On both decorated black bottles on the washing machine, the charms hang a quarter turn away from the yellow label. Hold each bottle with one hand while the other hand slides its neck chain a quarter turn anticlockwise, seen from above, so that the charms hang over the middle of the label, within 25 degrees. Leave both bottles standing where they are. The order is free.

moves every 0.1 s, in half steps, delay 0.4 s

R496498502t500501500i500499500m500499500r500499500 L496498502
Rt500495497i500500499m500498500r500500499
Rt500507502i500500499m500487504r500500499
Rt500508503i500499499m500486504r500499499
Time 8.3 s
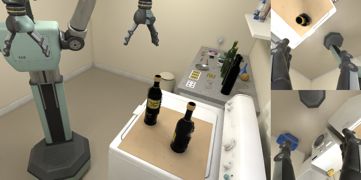C532 R396572423500600500595500531126t500425645i523574647m500574647r477574647e322507451 L515561457500600500405500469126t500576645i523426647m500426647r477426647e452509501

Rt500510503i500497500m500487503r500497500
Rt500508502i500496500m500492501r500496500
Rt500506502i500495501m500494501r500495501
Rt500506501i500495500m500494500r500495500
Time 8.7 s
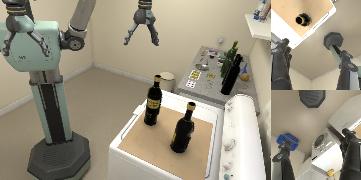C532 R396572423500600500595500531123t500426645i523573646m500567649r477573646e322506451 L515561457500600500405500469126t500576645i523426647m500426647r477426647e452509501

Rt500506501i500495501m500495500r500495501
Ri500495500m500496499r500495500
Rt500506500i500495500m500496499r500495500
Rt500506500i500496500m500495499r500496500
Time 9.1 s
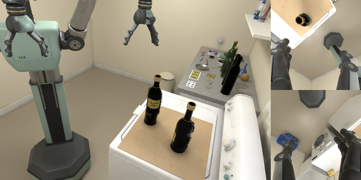C532 R396572423500600500595500531103t500435648i523568647m500556651r477568647e322506451 L515561457500600500405500469126t500576645i523426647m500426647r477426647e452509501

Rt500506500i500496500m500495499r500496500
Rt500506500i500497500m500495499r500497500
Rt500506500m500495499
Rt500506500m500495499
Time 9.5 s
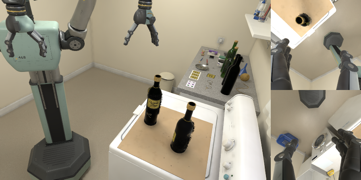C532 R396572423500600500595500531088t500443649i523561647m500548650r477561647e322506451 L515561457500600500405500469126t500576645i523426647m500426647r477426647e452509501

R494498503t500506499m500495499
Rt500506499m500495499
Rt500506499m500496499
Rt500507499m500497499
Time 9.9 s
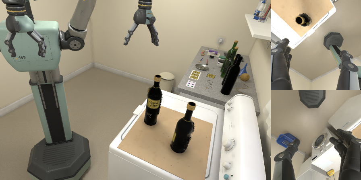C532 R396572423500600500595500531076t500449649i523558647m500542649r477558647e322506451 L515561457500600500405500469126t500576645i523426647m500426647r477426647e452509501

Rt500507498m500498499
Rt500507498 Lt500498500i500502500m500502500r500502500
R498500504498498500500t500506498 L497498506502494500500t500494500i500506500m500506500r500506500
R498500504498496498500 L497500512504488500500t500491500i500509500m500509500r500509500
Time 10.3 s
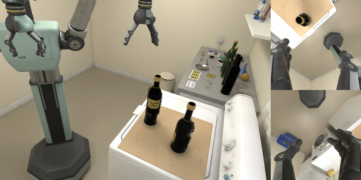C532 R396572423500600500595500531064t500456648i523558647m500537647r477558647e322506451 L515561457500600500405500469126t500576645i523426647m500426647r477426647e452509501

R498498504496494498500 L498500518506480503500t500490500i500510500m500510500r500510500e499498508
R497498506496492498500 L500502522508474503500t500490500i500510500m500510500r500510500e505500513
R501500508494490497500 L501506526508470505500t500492500i500504500m500504500r500504500e511502511
R505500509494490497500 L505510529508466505500t500494500i500504500m500504500r500504500e507502507
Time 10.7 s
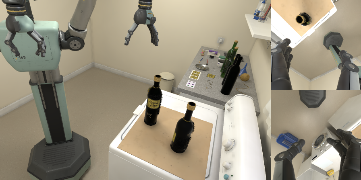C532 R396572424501600499595500532055t500463646i523558647m500536647r477558647e321506451 L515562458500600501406500465120t500570645i523432647m500432647r477432647e452509502

R507500511494490497500 L507512531504464502500t500498500i500499500m500499500r500499500e498500500
R507500513494488497500 L506516533502462500500t500499501i500504500m500504500r500504500e492498495
R507500513494488497500 L506518533500462498500t500503500i500501500m500501500r500501500e491498489
R508502515494490497500 L506520533500464498500t500499499i500504500m500504500r500504500e491500487
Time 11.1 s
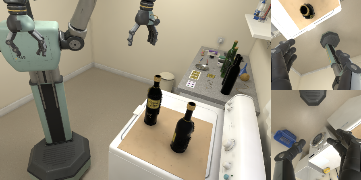C532 R397572424502600496593500538055t500464645i523558647m500536647r477558647e320506451 L516563462496600506415500448103t500561646i523440647m500440647r477440647e453508504

R512502517494490495500 L508524533500464500500t500498499i500501500m500501500r500501500e493500487
R514502518494488495500 L510528533500462500500t500488501i500506501m500506501r500506501e496500485
R516502518494488495500 L511530531500462498500t500500499i500501500m500501500r500501500
R518504520494490497500 L511532529500464498500t500499500
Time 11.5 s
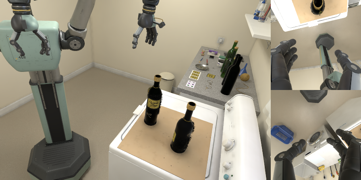C532 R400573427505600491589500546055t500464645i523558647m500536647r477558647e320506452 L519567470494600505436500423100t500561646i523443647m500443647r477443647e450508503

R518502520494490497500 L513534530500464500500t500494500i500503500m500503500r500503500
R518502522494488495500 L513536530500464500500t500501500i500499500m500499500r500499500
R520502522494488495500 L513538530500462500500
R519504524494490495500 L511538527500462498500
